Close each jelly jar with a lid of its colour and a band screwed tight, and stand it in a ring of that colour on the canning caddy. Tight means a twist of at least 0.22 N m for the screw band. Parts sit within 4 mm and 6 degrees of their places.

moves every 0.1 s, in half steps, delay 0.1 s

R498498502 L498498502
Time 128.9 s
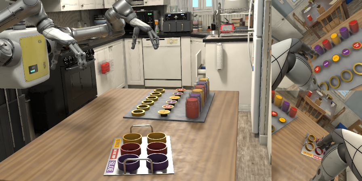C515 R433550545500600500596500472104t509490633i525612635m507613635r489613631e340532509 L505551664500600500404500528104t509510633i525388635m507387635r489387631e463531754

hold
Lr499511501
Lr499545493
Li501500500r500564468
Lr501555443
Lr502527449
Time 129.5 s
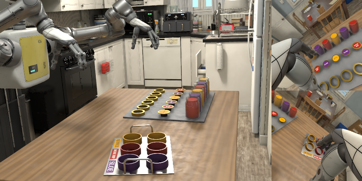C515 R433550545500600500596500472104t509490633i525612635m507613635r489613631e340532509 L505551664500600500404500528104t509510633i525388635m507387635r487443614e463531754

hold
hold
Lr500499497
hold
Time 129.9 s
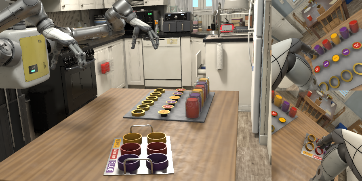C515 R433550545500600500596500472104t509490633i525612635m507613635r489613631e340532509 L505551664500600500404500528104t509510633i526388635m507387635r489457572e463531754

Rr500489501
Rr499455493
Ri501500500r499436468
Rr500445443
Rr501474448
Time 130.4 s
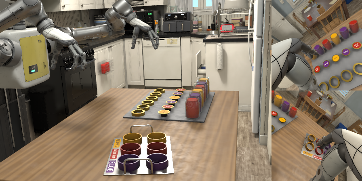C515 R433550545500600500596500472104t509490633i526612635m507613635r488549601e340532509 L505551664500600500404500528104t509510633i526388635m507387635r489456572e463531754

hold
hold
hold
R498492504r500500499 L498494504
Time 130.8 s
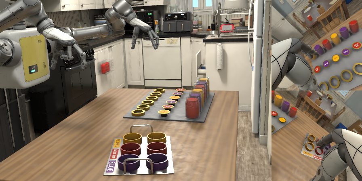C515 R433550545500600500596500472104t509490633i526612635m507613635r489544572e340532509 L505551664500600500404500528104t509510633i526388635m507387635r489456572e463531754

R498478504e506484500 L498480504e502484498
R498462502e504466500 L498462504e502464496
R496454502e504458500 L498452502e502456498
R496456502e506460500 L498454502e502458498
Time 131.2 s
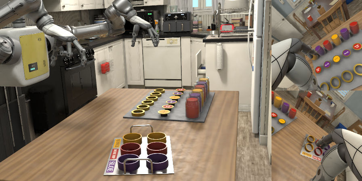C515 R433545545500600500596500472104t509490633i526612635m507613635r489544571e340526509 L505546664500600500404500528104t509510633i526388635m507387635r489456572e463524754

R498464502e506466500 L498464502e502468498
R500480502e506482500 L498482502e502482496
hold
hold
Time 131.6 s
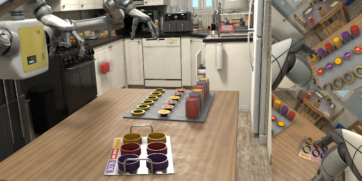C515 R433539545500600500596500472104t509490633i526612635m507613635r489544571e340521509 L505540664500600500404500528104t509510633i526388635m507387635r489456572e463519754

hold
R496496504 L498496504
hold
B501498496
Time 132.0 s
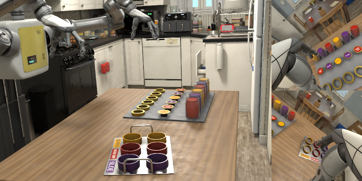C515 R433539545500600500596500472104t509490633i526612635m507613635r489544571e340521509 L505540664500600500404500528104t509510633i526388635m507387635r489456572e463519754

B503494487
B506489474
B508484463
B510479452
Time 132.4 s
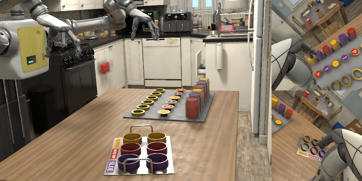C515 R427538538500600500594500467104t509490633i526612635m507613635r489544571e330521505 L506540652500600500406500533104t509510633i526388635m507387635r489456572e470520740

B512475443
B513472435
B514469429
B515467424
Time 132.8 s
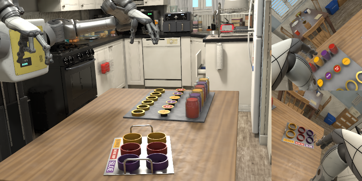C515 R404539511500600500587500451104t509490633i526612635m507613635r489544571e300521496 L502540609500600500413500549104t509510633i526388635m507387635r489456572e483519700

B515467423
B514467424
B514467426
B514469429
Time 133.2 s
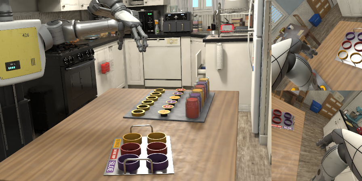C515 R362539481500600500572500430104t509490633i526612635m507613635r489544571e263521493 L482540551500600501428499570104t509510633i526388635m507387635r489456572e488519650

B513472436
B512476444
B510480454
B507485464
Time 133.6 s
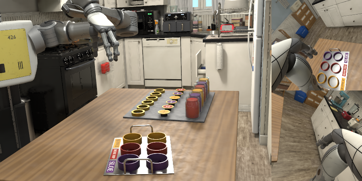C515 R334539468500600500560500420104t509490633i526612635m507613635r489544571e236521496 L463540518500600501440500580104t509510633i526388635m507387635r489456572e484519613

B505490476
B503495488
hold
hold
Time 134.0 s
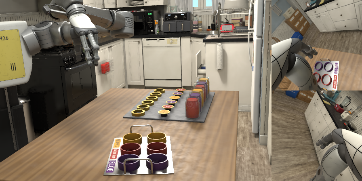C515 R322539465500600500555500416104t509490633i526612635m507613635r489544571e229521498 L454540507500600501445500584104t509510633i526388635m507387635r489456572e482519603

hold
hold
hold
hold
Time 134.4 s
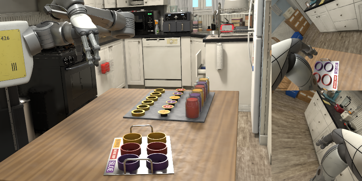C515 R323539465500600500555500416104t509490633i526612635m507613635r489544571e229521498 L455540507500600500445500584104t509510633i526388635m507387635r489456572e482519603

hold
hold
hold
R504498506502500498500
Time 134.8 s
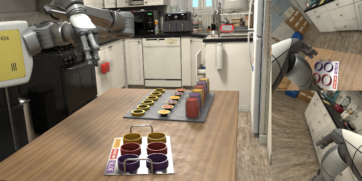C515 R323539465500600500555500416104t509490633i526612635m507613635r489544571e229521498 L455540507500600500445500584104t509510633i526388635m507387635r489456572e482519603

R510500508504502494500
R519502513509504488500e508508492
R531504519515506483500e508512490
R541504526521508477500e513512489
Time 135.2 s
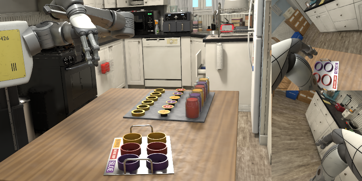C515 R329540468510599509552502415104t509490633i526612635m507613635r489544571e230522497 L455540507500600500445500584104t509510633i526388635m507387635r489456572e482519603

R549502532527510473500e513516487
R554498536531514467500e515520487
R562494541540516464500e517522485
R568492547548518462500e523528481
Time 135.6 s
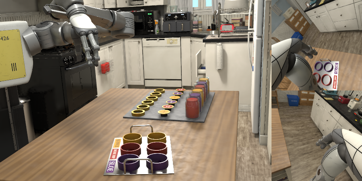C515 R340539476532590528545512412104t509490633i526612635m507613635r489544571e233525494 L455540507500600500445500584104t509510633i526388635m507387635r489456572e482519603

R570484549556522460500e523526481 Le500504498
R574478553564524461500e523528481
R574468551574526461500e529532479
R574460549584530464500e529532479
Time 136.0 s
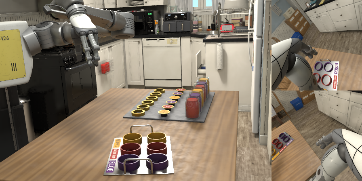C515 R357534487560557556537542417104t509490633i526612635m507613635r489544571e238530491 L455540507500600500445500584104t509510633i526388635m507387635r489456572e482520603

R570454543592530466500e535530480
R568450537601530470500e535536480
R565448527609530477500e537538480
R561450515617530483500e541538480
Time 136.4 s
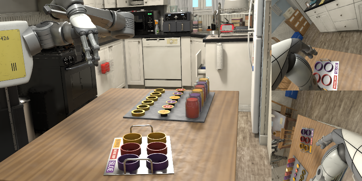C515 R374519495582490556534587465104t509490633i526612635m507613635r489544571e245536487 L455540507500600500445500584104t509510633i526388635m507387635r489456572e482520603

R560454505625528489500e545538480
R558460495630524496500e549536480
R559472487634520502500e549534482
R557486480638516506500
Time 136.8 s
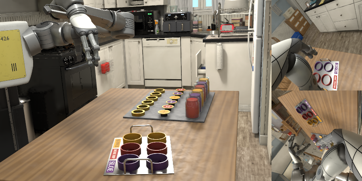C515 R386511492588456517535586538104t509490633i526612635m507613635r489544571e254543483 L455540507500600500445500584104t509510633i526388635m507387635r489456572e482520603

R557500476640514512500
R559514477641510518500
R561526481639506520500
R563540485639504522500
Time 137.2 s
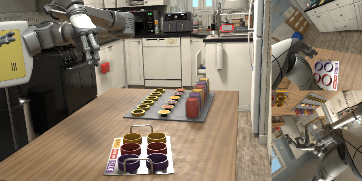C515 R399514485593477471533515593104t509490633i526612635m507613635r489544571e264549480 L455540507500600500445500584104t509510633i526388635m507387635r489456572e482520603

R562550491639502524500
R562558499637502526500
R560564505631502528500
R558568511625504530500
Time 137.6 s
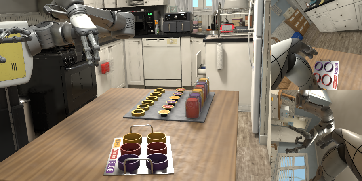C515 R413529484592530473540435565104t509490633i526612635m506613635r489544571e275554479 L455540507500600500445500584104t509510633i526388635m507387635r489456572e482520603

R555570516621504529500e552524498
R551570522615506529500e550518498
R547570522607510529500e546518500
R543570526599512528500e544516502
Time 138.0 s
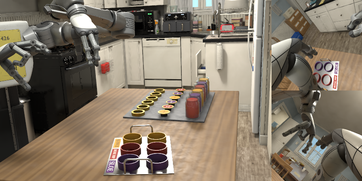C515 R424546489581558510559419494104t509490633i526612635m506613635r489544571e285558478 L455540507500600500445500584104t509510633i526388635m507387635r489456572e482520603

R539568528591512526500e540512502
R533566527583512526500e538510502
R527562527575514525500e534510501
R523556527565514525500e530506501
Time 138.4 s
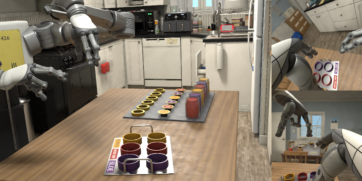C515 R432560496571557542569453446104t509490633i526612635m506613635r489544571e292561479 L455540507500600500445500584104t509510633i526388635m507387635r489456572e482520603

R519550525555514522500e530504501
R515546521547514520500e526506503
R511538519537512518500e522500501
R507530516529508515500
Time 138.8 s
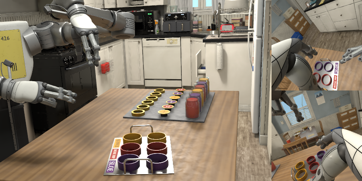C515 R435571501568549555568487428104t509490633i526612635m506613635r489544571e297562480 L455540507500600500445500584104t509510633i526388635m507387635r489456572e482520603

R503522512522506511500
R502516508514506507500
R500506506506504504500
hold
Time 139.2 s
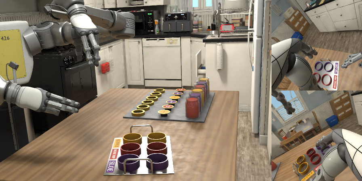C515 R436574503567547558565500424104t509490633i526612635m506613635r489544571e299564480 L455540507500600500445500584104t509510633i526388635m507387635r489456572e482520603

hold
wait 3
R496498502
hold
R496496502
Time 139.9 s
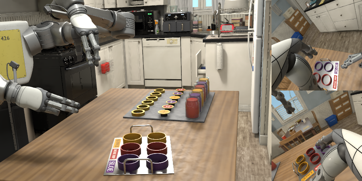C515 R436574503567547558565500424104t509490633i526612635m506613635r489544571e299563480 L455540507500600500445500584104t509510633i526388635m507387635r489456572e482520603

hold
R498498502
R498502502t500503501i500498501m500499500 L500498504t500499500i500501500m500501500
R498518502t501507501i500495501m500495500 L509504516500502500500
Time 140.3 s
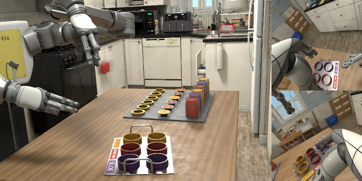C515 R436574503567547558565500424104t509490633i526612635m506613635r489544571e299564480 L455540508500600500445500584104t509510633i526388635m507387635r489456572e482520603

R498536502t502510501i500491501m500492500e500520508 L522510535500504500500t500497501i500502501
R500552504t502511500i500491500m500489500 L539524560500518500500t501494500i500505500m500504500
R500560504t501509499m500489500 L555536578498534500500t501491500i500508500m500508500
R500556504500498500500t500502499m500495500 L564544589498542500500t502489500i500510500m500510500
